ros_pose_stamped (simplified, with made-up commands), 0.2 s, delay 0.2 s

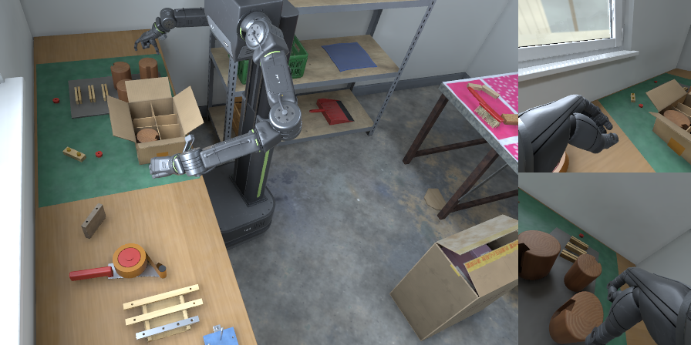R 259 -451 189, 0 0 -100, 85 -53 0, 57, tips 7 -3 105, 17 35 53, 3 99 104, -9 32 50, -18 32 45. L 474 322 302, -19 -54 -82, -94 34 0, 7, tips 17 -29 105, 18 -49 105, 3 -49 105, -11 -50 102, -23 -57 92. Base. Camera 730 1180 1336, -39 -52 -76, -87 48 12
right_pose: {position: {x: 0.2586, y: -0.4512, z: 0.1889}, orientation: {x: 0.873, y: 0.487, z: 0.002, w: 0.001}}
right_gripper: {position: 0.0573}
right_thumb: {thumb_x: 0.0072, thumb_y: -0.0030, thumb_z: 0.1045}
right_index: {index_x: 0.0169, index_y: 0.0352, index_z: 0.0533}
right_middle: {middle_x: 0.0033, middle_y: 0.0987, middle_z: 0.1040}
right_ring: {ring_x: -0.0086, ring_y: 0.0315, ring_z: 0.0495}
right_little: {little_x: -0.0177, little_y: 0.0319, little_z: 0.0454}
left_pose: {position: {x: 0.4735, y: 0.3216, z: 0.3020}, orientation: {x: 0.547, y: -0.781, z: 0.175, w: 0.246}}
left_gripper: {position: 0.0075}
left_thumb: {thumb_x: 0.0172, thumb_y: -0.0289, thumb_z: 0.1049}
left_index: {index_x: 0.0179, index_y: -0.0491, index_z: 0.1054}
left_middle: {middle_x: 0.0033, middle_y: -0.0488, middle_z: 0.1055}
left_ring: {ring_x: -0.0109, ring_y: -0.0502, ring_z: 0.1019}
left_little: {little_x: -0.0233, little_y: -0.0570, little_z: 0.0917}
base: {forward: 0.0000, left: 0.0000, turn_left: 0.000}

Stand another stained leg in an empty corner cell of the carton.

right_pose: {position: {x: 0.2565, y: -0.4520, z: 0.1807}, orientation: {x: 0.874, y: 0.485, z: -0.002, w: -0.001}}
right_gripper: {position: 0.0570}
right_thumb: {thumb_x: 0.0071, thumb_y: -0.0029, thumb_z: 0.1046}
right_index: {index_x: 0.0169, index_y: 0.0346, index_z: 0.0538}
right_middle: {middle_x: 0.0033, middle_y: 0.0985, middle_z: 0.1040}
right_ring: {ring_x: -0.0083, ring_y: 0.0310, ring_z: 0.0496}
right_little: {little_x: -0.0170, little_y: 0.0313, little_z: 0.0457}
left_pose: {position: {x: 0.4738, y: 0.3220, z: 0.3018}, orientation: {x: 0.547, y: -0.781, z: 0.175, w: 0.246}}
left_gripper: {position: 0.0081}
left_thumb: {thumb_x: 0.0172, thumb_y: -0.0288, thumb_z: 0.1049}
left_middle: {middle_x: 0.0032, middle_y: -0.0491, middle_z: 0.1054}
left_ring: {ring_x: -0.0109, ring_y: -0.0500, ring_z: 0.1018}
left_little: {little_x: -0.0233, little_y: -0.0569, little_z: 0.0917}
base: {forward: -0.0002, left: 0.0001, turn_left: 0.000}
